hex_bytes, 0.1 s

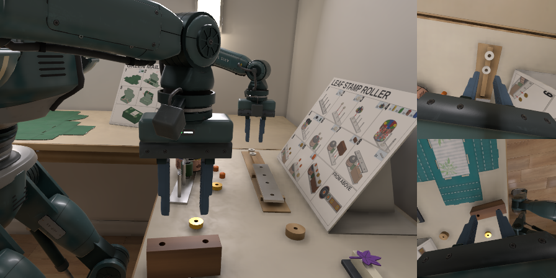R -25 198 363, 0 100 0, -99 0 -10, 40. L 153 258 912, 1 100 -1, 100 -1 -7, 30. Base. Camera 328, 1 28 96, 100 -3 0

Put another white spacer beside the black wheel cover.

800800800800800800A218007FF834800800800B9A800800800
